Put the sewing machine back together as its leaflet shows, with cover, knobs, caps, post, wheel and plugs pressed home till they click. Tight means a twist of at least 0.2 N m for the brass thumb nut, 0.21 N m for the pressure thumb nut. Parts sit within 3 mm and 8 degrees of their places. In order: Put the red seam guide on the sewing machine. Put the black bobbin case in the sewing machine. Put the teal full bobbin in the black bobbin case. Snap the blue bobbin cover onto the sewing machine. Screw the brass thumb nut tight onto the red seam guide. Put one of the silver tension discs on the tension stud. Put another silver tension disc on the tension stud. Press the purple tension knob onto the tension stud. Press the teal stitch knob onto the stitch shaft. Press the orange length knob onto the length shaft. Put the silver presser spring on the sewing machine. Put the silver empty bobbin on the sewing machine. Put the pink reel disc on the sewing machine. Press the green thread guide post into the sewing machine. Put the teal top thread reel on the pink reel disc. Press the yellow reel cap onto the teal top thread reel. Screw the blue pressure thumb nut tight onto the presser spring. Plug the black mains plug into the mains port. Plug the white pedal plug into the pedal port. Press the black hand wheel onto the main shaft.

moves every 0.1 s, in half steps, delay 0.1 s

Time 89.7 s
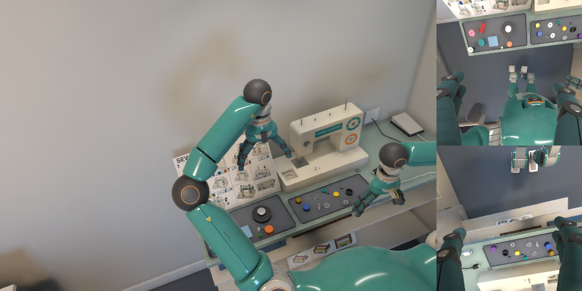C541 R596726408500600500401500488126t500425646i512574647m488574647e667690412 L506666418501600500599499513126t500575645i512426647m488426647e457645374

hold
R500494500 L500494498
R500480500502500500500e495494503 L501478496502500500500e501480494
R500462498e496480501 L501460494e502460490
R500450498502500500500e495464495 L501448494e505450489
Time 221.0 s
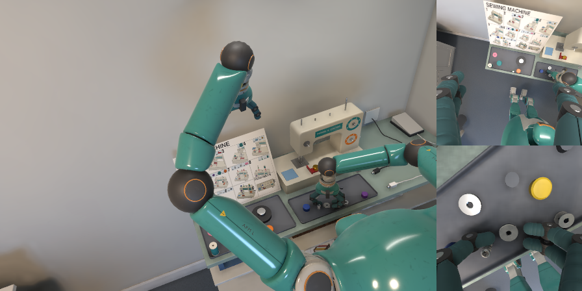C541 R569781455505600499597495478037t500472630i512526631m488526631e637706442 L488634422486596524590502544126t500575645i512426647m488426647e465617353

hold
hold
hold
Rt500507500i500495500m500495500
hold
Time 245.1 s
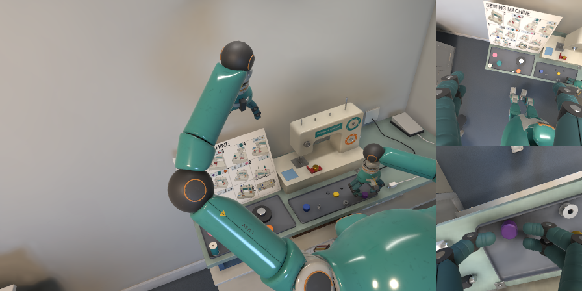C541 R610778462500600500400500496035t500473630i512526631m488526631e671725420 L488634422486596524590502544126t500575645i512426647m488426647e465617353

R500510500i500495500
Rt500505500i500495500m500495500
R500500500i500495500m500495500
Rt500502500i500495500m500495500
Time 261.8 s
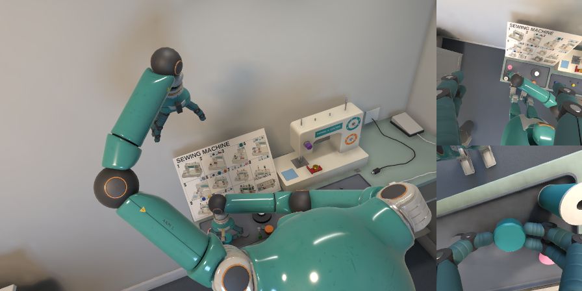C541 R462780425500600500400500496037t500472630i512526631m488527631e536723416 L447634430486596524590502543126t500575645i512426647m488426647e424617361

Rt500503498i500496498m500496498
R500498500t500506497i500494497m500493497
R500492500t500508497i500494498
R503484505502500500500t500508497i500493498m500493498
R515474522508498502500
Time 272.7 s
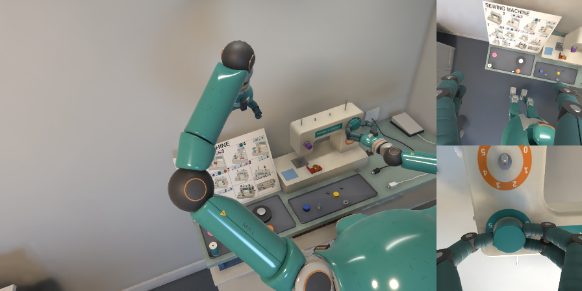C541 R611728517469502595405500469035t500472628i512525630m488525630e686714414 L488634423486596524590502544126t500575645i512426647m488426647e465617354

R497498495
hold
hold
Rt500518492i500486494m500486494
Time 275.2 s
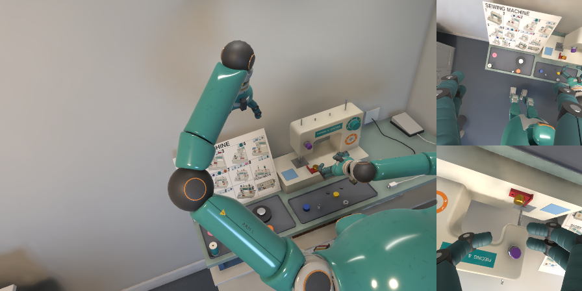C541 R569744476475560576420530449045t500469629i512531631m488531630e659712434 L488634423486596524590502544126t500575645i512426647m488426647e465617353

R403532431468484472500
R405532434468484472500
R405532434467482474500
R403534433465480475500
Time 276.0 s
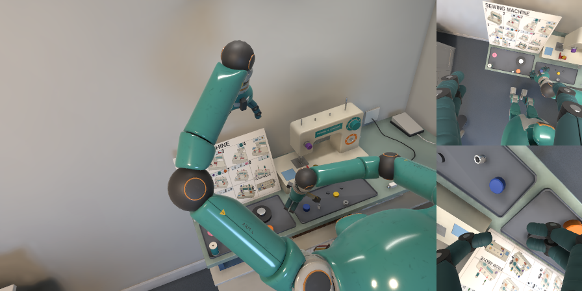C541 R531759448489593534448524418045t500469629i512531631m488531630e613713438 L488634423486596524590502544126t500575645i512426647m488426647e465617354

R404534436464476485500
R408534437466478486500
R424528449472482487500
R445520464480488491500
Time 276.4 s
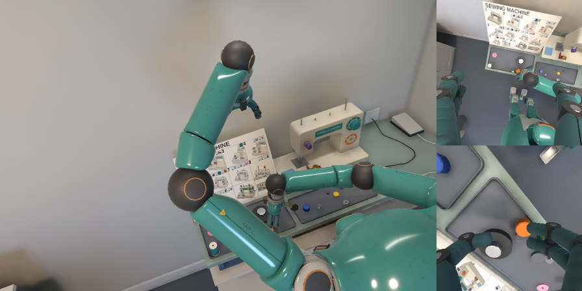C541 R510766433498600508466506406045t500469629i512531631m488531630e589711428 L488634423486596524590502544126t500575645i512426647m488426647e465617353

R470512480488494497500
hold
hold
R501500502500500500500
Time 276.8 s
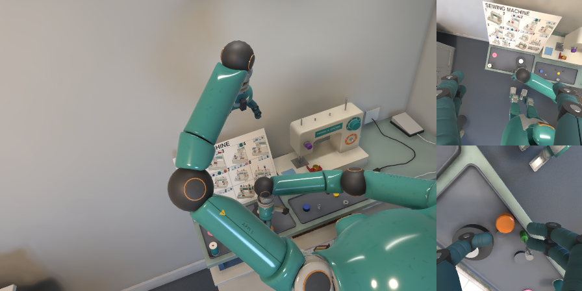C541 R505768429500600500470500405045t500469629i512531631m488531630e579709422 L488634423486596524590502544126t500575645i512426647m488426647e465617353

hold
hold
hold
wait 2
R504502501
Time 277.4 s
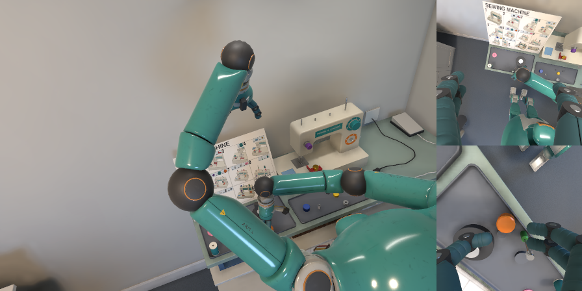C541 R505768429500600500470500405045t500469629i512531631m488531630e579709422 L488634423486596524590502544126t500575645i512426647m488426647e465617353

hold
hold
hold
R499514504
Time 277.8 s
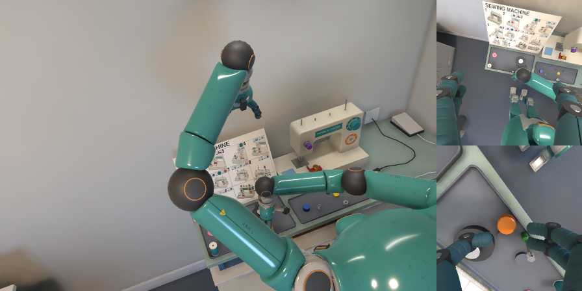C541 R505768429500600500470500405045t500469629i512531631m488531630e579709422 L488634423486596524590502544126t500575645i512426647m488426647e465617353

R498528508
R498540508
R499542506
R500534502
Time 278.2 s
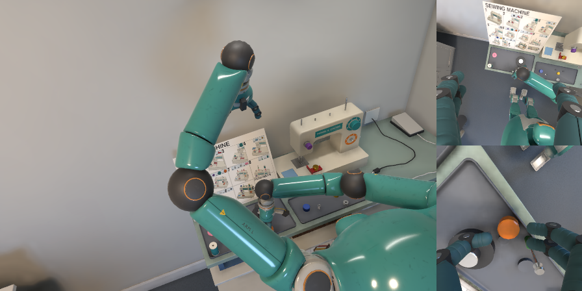C541 R505776431501600500470500405045t500469629i512531631m488531630e578712420 L488634423486596524590502544126t500575645i512426647m488426647e465617354

R500524500t500505500i500496500m500496500
R500512500t500506500i500495500m500495500
R500504500i500495500m500495500
Rt500503500i500495500m500495500
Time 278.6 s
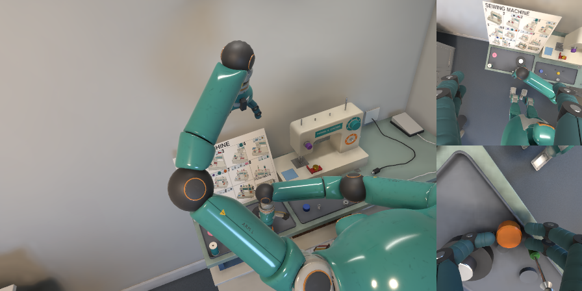C541 R505779431500600500470500405035t500474629i512526631m488526630e578713419 L488634423486596524590502544126t500575645i512426647m488426647e465617353

Rt500502500i500495500m500495500
Rt500502500i500495500m500495500
Rt500499500i500495500m500498500
Rt500497500i500495500m500501500
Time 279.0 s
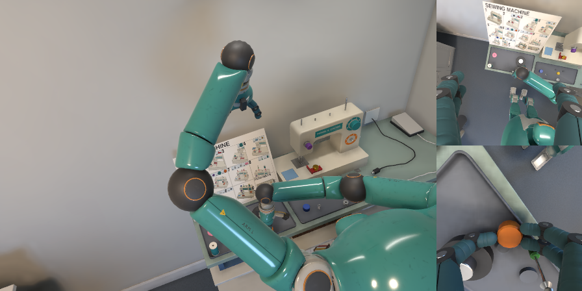C541 R505779431500600500470500405030t500475630i512521631m488523631e578713419 L488634423486596524590502544126t500575645i512426647m488426647e465617353

Rt500499500i500500499m500499500
Rt500504499i500499499m500497499
Rt500507497i500498498m500495498
Rt500504499i500498499m500497499
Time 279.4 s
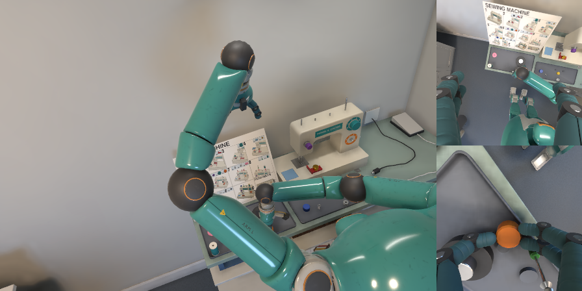C541 R505779431500600500470500405028t500475629i512520630m488521630e578713419 L488634423486596524590502544126t500575645i512426647m488426647e465617353

Ri500497499m500497499
Rt500504499i500496499m500496499
Ri500496498
Rt500506498i500494498m500495498
hold
R500500500
R500494500
R505486503502500500500
R522476518509506504500
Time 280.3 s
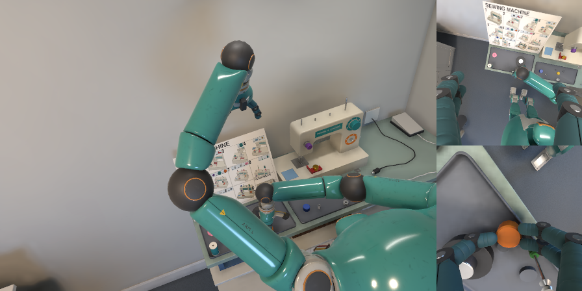C541 R505778431500600500470500405027t500475630i512519630m488521630e578713419 L488634423486596524590502544126t500575645i512426647m488426647e465617354

R548472532518512509500
R575472549528518513500
R591474559534522514500
R598476563535524517500t500507497m500494498
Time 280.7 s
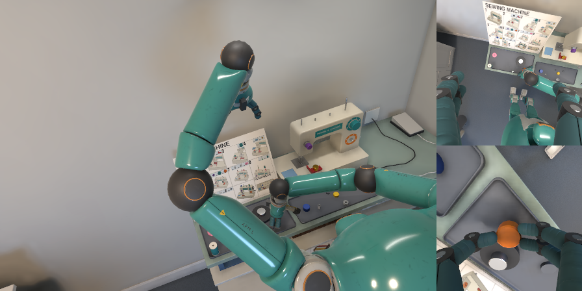C541 R517772440494598517460513409027t500475630i512519630m488521630e592715428 L488634423486596524590502544126t500575645i512426647m488426647e465617353

R596476562535524519500t500508497i500494497
R597476565536522521500t500509496i500493497m500493498
R601476568536522523500
R603476568535522525500
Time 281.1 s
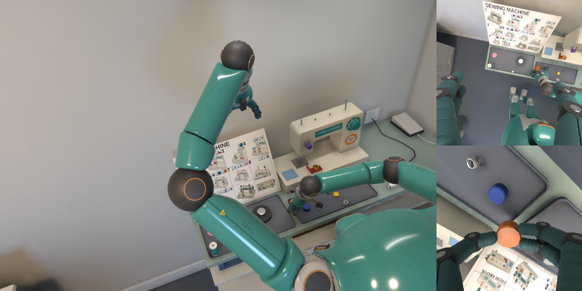C541 R542766456484586548439530426027t500475630i512519630m488521631e625718437 L488634423486596524590502544126t500575645i512426647m488426647e465617353

R603476568535522527500
R601478568534520529500
R599478567534518529500
R599478567534516529500
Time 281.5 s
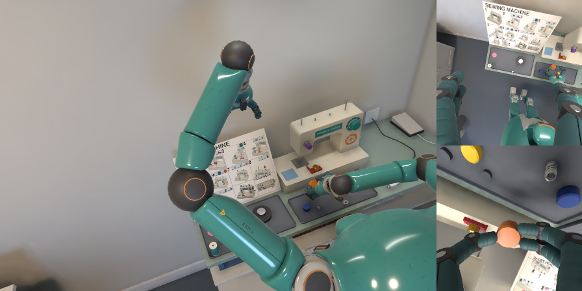C541 R561761470477570568424531443027t500475630i512519630m488521631e645718435 L488634423486596524590502544126t500575645i512426647m488426647e465617353

R601478568536516531500e609490459
R601478568535514533500
R599478567533512535500
R600480570533510535500
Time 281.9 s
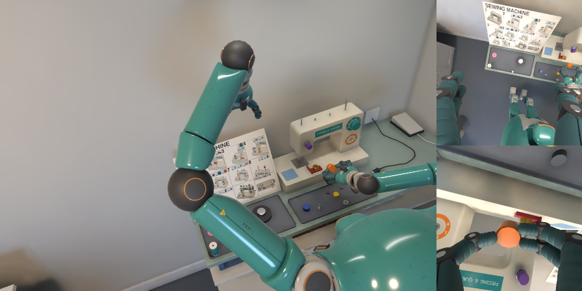C541 R585755487472540587411522461027t500475630i512519630m488521631e673716423 L488634423486596524590502544126t500575645i512426647m488426647e465617353

R600480570533508535500
R599480567533506535500e552506447
R595480566531504534500e536512453
R574484551524502527500e521518466
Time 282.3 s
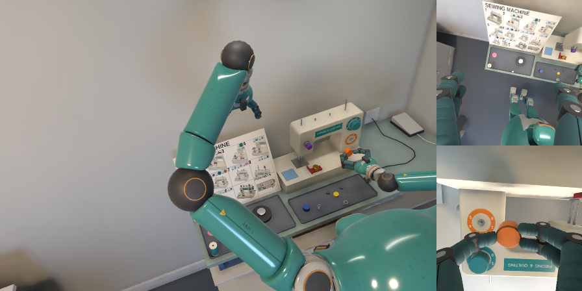C541 R604750500469515594406509468027t500475630i512519630m488521631e684717414 L488634423486596524590502544126t500575645i512426647m488426647e465617353

R550490533516502518500e507516479
R524496518510502511500e500512490
R510492511507502506500e499506498
R504502501
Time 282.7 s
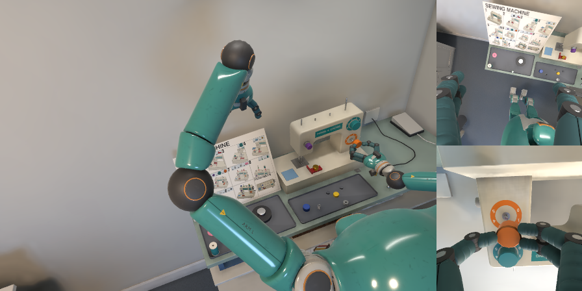C541 R613748507469501595405501469027t500475630i512519630m488521631e686719409 L488633423486596524590502544126t500575645i512426647m488426647e465617353

hold
hold
hold
hold
hold
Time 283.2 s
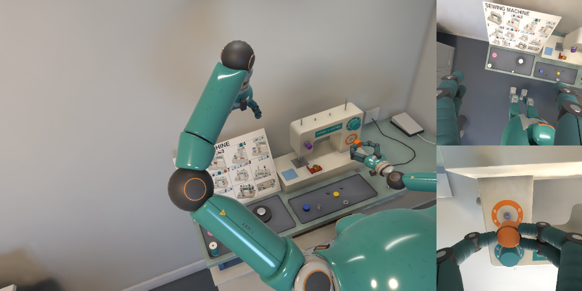C541 R614748507470500595405500470027t500475630i512519630m488521631e686720409 L488634423486596524590502544126t500575645i512426647m488426647e465617354

R500500502
R499502506
R498504508500502500500
R498506508498504500500
R498506508
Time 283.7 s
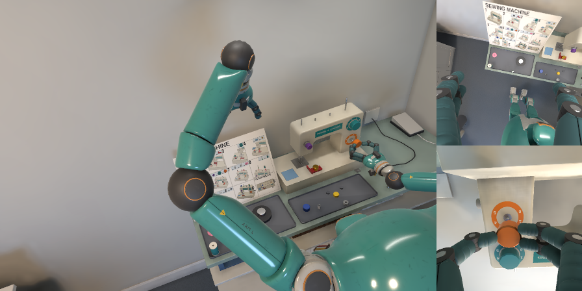C541 R613749508471500596404500471027t500475630i512519630m488521631e685721410 L488634423486596524590502544126t500575645i512426647m488426647e465617354

R498504510500502500500
R498504510500502500500
R498504510500504500500
R498506510498504500500
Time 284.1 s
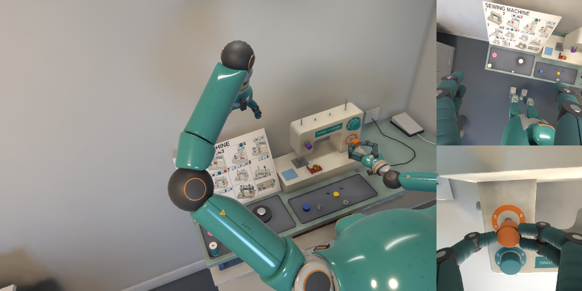C541 R613750510473500596404500473027t500475630i512519630m488521631e683722411 L488634423486596524590502544126t500575645i512426647m488426647e465617354

R498506510
R498504510500502500500
R498502510500502500500
R498500510
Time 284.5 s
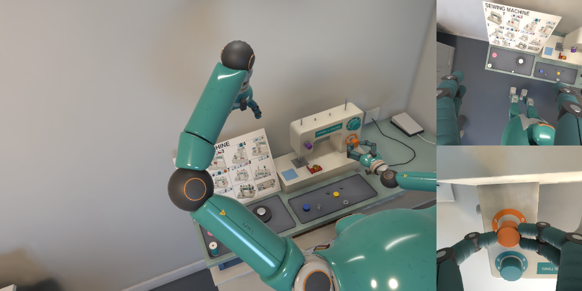C541 R612751512475501597403500475027t500475630i512519630m488521631e681723412 L488634423486596524590502544126t500575645i512426647m488426647e465617354

R495500511
R495500511
R496500509
R496500509
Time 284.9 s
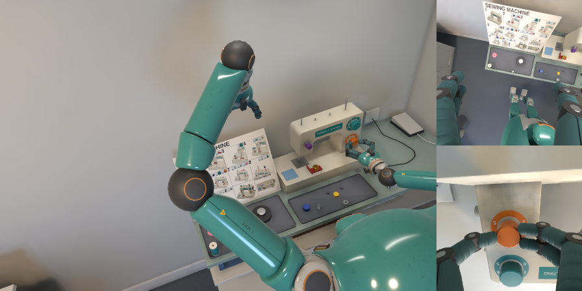C541 R612751515475501597403500475027t500475630i512519630m488521631e680724413 L488634423486596524590502544126t500575645i512426647m488426647e465617354

R496500509
R496500507
R500500500
hold
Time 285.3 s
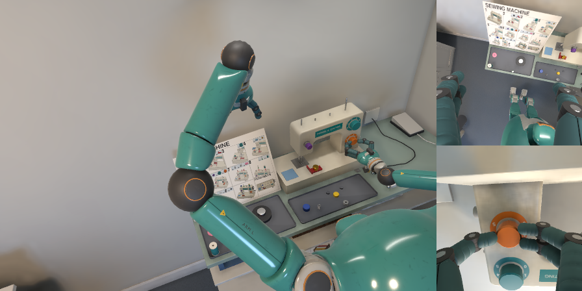C541 R612751515475501597403500475027t500475629i512519631m488521631e679724414 L488634422486596524590502544126t500575645i512426647m488426647e465617354

hold
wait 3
Rt500511495i500491496m500491497
R499500506t500518490i500486492m500486493
R498500510t500522486i500482489m500481490
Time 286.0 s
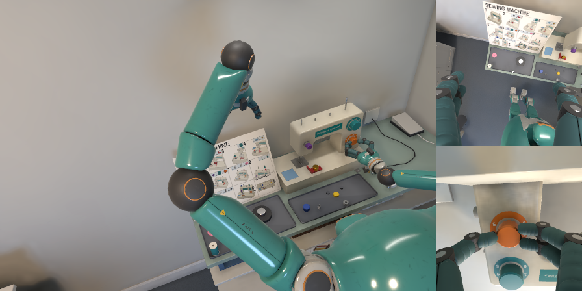C541 R612751515475501597403500475027t500476630i512519631m488521631e679724413 L488634423486596524590502544126t500575645i512426647m488426647e465617354

R497500512
R496500516t500523486i500480489m500480490
R493500519
R492498523i500481490
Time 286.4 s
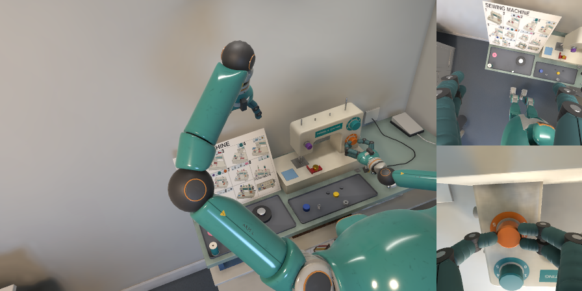C541 R612751516475501597403500475027t500476629i512519630m488521631e679724414 L488633422486596524590502544126t500575645i512426647m488426647e465617354

R491498527
R491500529
R499504504
R499502504
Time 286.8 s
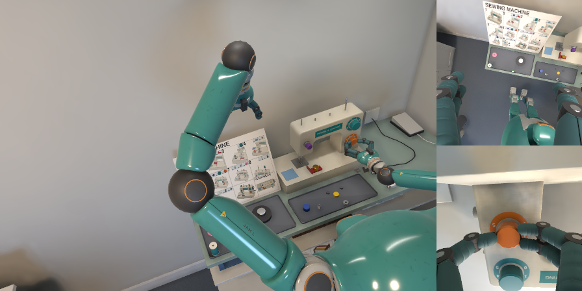C541 R611751516475501597403500475027t500475628i512519630m488521630e678724414 L489633422486596524590502544126t500575645i512426647m488426647e465617354

hold
hold
hold
hold
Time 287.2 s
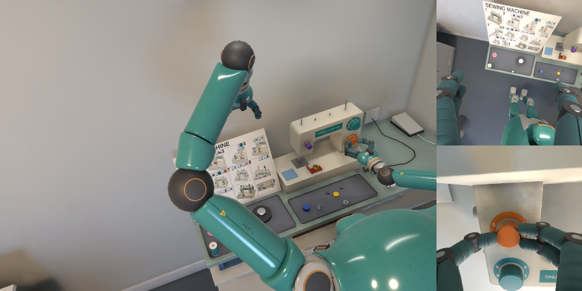C541 R611751516475501597403500475027t500475629i512519631m488521631e679724413 L488634422486596524590502544126t500575645i512426647m488426647e465617354

R498500501
R501500496
R501500496
hold
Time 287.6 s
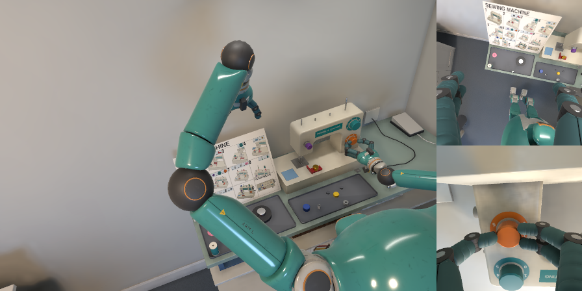C541 R612751516475501597403500475027t500476630i512519631m488521631e679724413 L488634423486596524590502544126t500575645i512426647m488426647e465617354

R499500496
hold
Rt500518490i500485492m500484492
R499500498t500507497i500495498m500494498
Rt500499500i500501500m500501500
Rt500498500i500503500m500502500
Rt500496500i500504500m500504500
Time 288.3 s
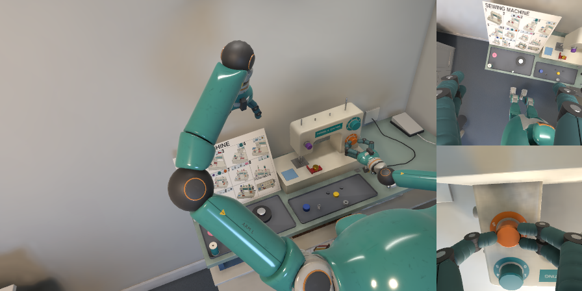C541 R611751515475501597403500475028t500475630i512519631m488521632e679724413 L488634423486596524590502544126t500575645i512426647m488426647e465617354

Rt500496500i500505500m500505500
Rt500495500i500508500m500507500
Ri500507499m500505499
Rt500499499
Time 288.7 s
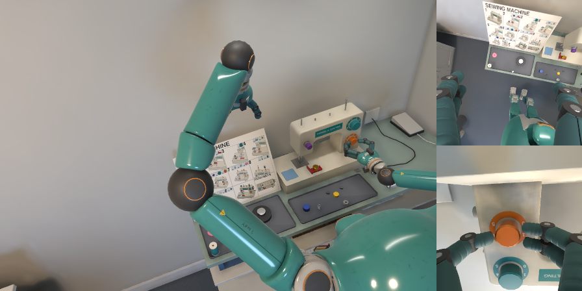C541 R611751515475501597403500475041t500469630i512527631m488528631e679724413 L488634423486596524590502544126t500575645i512426647m488426647e465617354

hold
R502500500t500501500
hold
hold
hold
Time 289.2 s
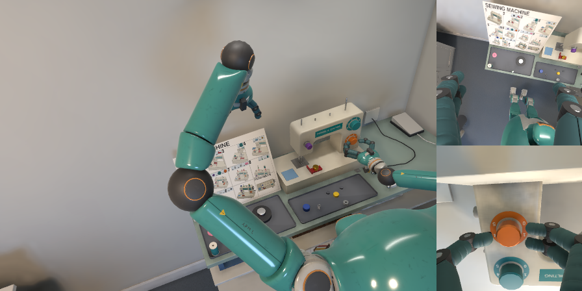C541 R612751515475501597403500475042t500470630i512529630m488529631e680724413 L488634423486596524590502544126t500575645i512426647m488426647e465617354

R500500492
R499500479499500498500t500505500i500496500m500496500
R488502458489498493500i500489500m500490500
R472504438481498487500i500490500m500495500
R453508421472498479500t500503500i500495500m500495500e513466515
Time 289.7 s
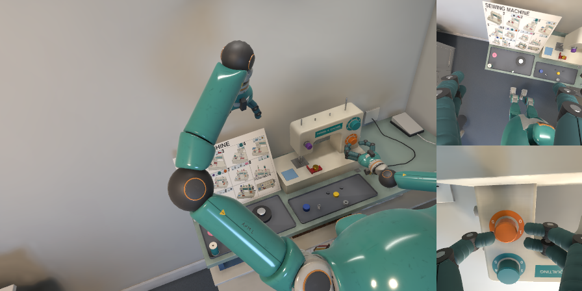C541 R610751509474507596403502474032t500474630i512523631m488523631e683722412 L488634423486596524590502544126t500575645i512426647m488426647e465617354

R439512413465496473500i500497500m500496500e497464528
R432514407462494470500t500502500e483472535
R430512407460494470500t500503500i500499500
R429518402458492469500t500501499i500499499m500498499
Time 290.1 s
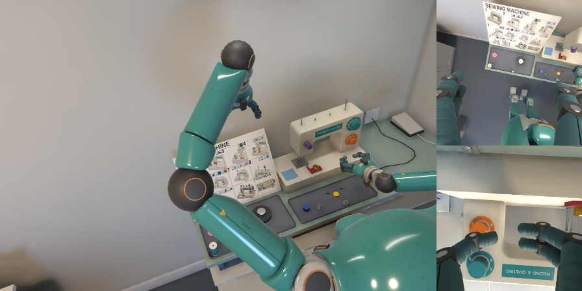C541 R599754492475532591405513470025t500476630i512519631m488519631e682716417 L488633423486596524590502544126t500575645i512426647m488426647e465617353

R428514406458488471500t500506497i500495498m500494498
R426514406457488473500t500502499i500499499m500498499
R426514406459488474500t500506498i500496499m500496499
R428514406459486476500t500500501i500503501m500503501
